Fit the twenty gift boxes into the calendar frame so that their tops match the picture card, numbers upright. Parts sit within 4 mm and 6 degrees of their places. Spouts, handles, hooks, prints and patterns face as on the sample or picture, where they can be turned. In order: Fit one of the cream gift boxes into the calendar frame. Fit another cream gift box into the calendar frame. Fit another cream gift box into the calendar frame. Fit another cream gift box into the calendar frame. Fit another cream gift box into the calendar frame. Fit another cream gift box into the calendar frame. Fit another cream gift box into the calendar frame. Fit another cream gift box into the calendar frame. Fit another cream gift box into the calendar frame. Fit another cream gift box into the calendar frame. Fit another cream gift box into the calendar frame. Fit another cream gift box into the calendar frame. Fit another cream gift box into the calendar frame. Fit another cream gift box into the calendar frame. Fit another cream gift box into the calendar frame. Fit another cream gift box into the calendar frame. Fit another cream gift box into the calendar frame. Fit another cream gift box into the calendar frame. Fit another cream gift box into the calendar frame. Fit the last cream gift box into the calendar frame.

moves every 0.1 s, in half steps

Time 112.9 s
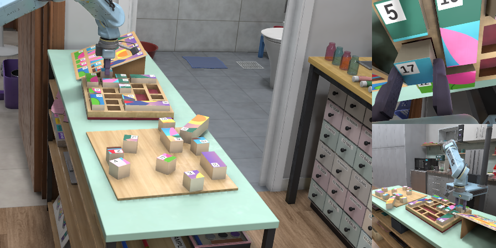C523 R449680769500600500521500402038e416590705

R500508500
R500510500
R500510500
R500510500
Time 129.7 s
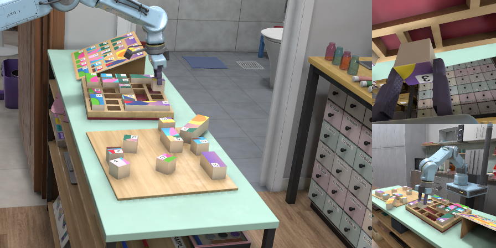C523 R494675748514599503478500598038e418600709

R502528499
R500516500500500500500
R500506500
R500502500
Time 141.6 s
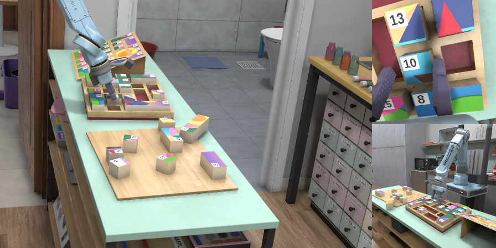C523 R461681717542590509520500402051e393568711

R507458492502504499500e473484509
R525460474501510497500e481492511
R546468453500518496500
R565484433499526494500
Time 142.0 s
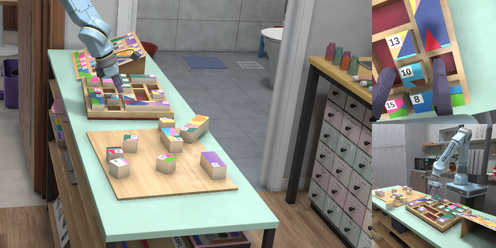C523 R468673710545589505510501400051e390567713

R580494417501530493500
R583498411500532491500
R583498406500534491500
R578500409498532492500
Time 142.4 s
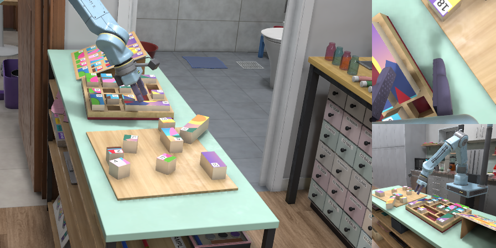C523 R486672691549587493485501401051e399575712

R579500402497534490500
R575498403497534490500
R573498402498532492500
R570498401497532493500
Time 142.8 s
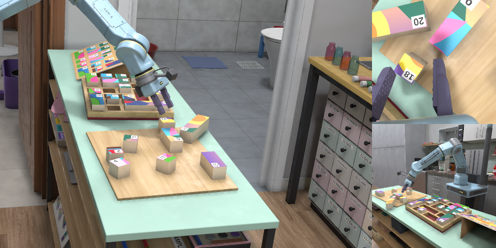C523 R503672669551583479461501408051e411588710

R567498401496534491500
R565500401496534491500
R561500401496532491500
R558498400495532494500
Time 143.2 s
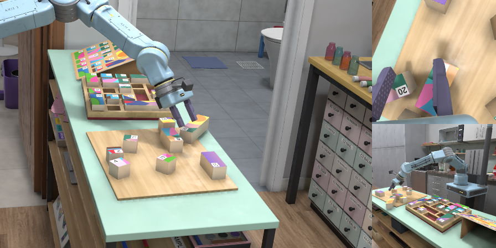C523 R517672648548580464439501421051e423605704

R558498400495534494500
R557498401494534492500
R548500408494532492500
R541506420495528494500
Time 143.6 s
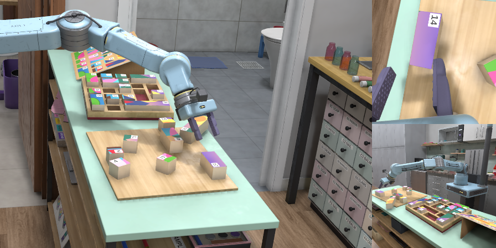C523 R528672627541576449422501438051e433622688

R531514436496522495500
R519522462496514497500
R509526482
R505522496
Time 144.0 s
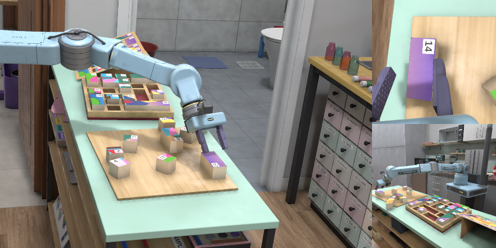C523 R532677619537574444416500445051e436631674

R502512499
R501504502
hold
hold
hold
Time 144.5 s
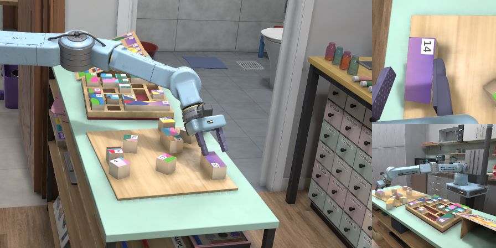C523 R532678619537574444417501445051e436632674

R501506502
R501514502
R500524500
R500528500
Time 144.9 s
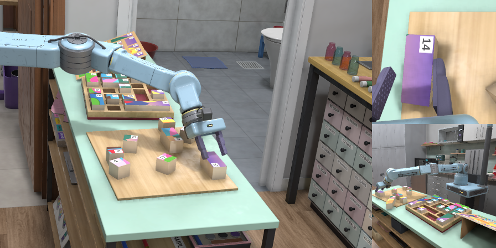C523 R532682620537574444417501445051e436634674

R500526500
R500518500
R500510500
R500506500
